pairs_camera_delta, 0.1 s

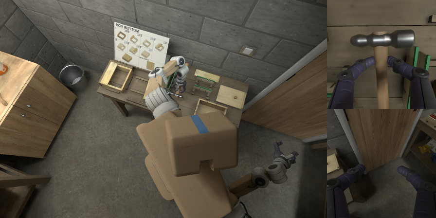R 655 215 988, 65 -31 70, 62 74 -25, 59, tips 0 -38 146, 0 38 147. L 112 -138 1409, -4 46 89, -95 -30 11, 17, tips 0 17 145, 0 -17 146. Base. Camera 1385, -1 -31 -95

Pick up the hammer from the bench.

R: position x=+0 y=+0 z=+0 rotation rx=+0.1 ry=+0.0 rz=+0.0 grip=-1 thumb thumb_x=+0 thumb_y=+0 thumb_z=+0 index index_x=+0 index_y=+0 index_z=+0 | L: position x=-8 y=+26 z=-16 rotation rx=-0.6 ry=-0.6 rz=-1.9 grip=-15 thumb thumb_x=+0 thumb_y=-27 thumb_z=-14 index index_x=+0 index_y=+39 index_z=-23 | base forward=+0 left=+0 turn_left=+0.0
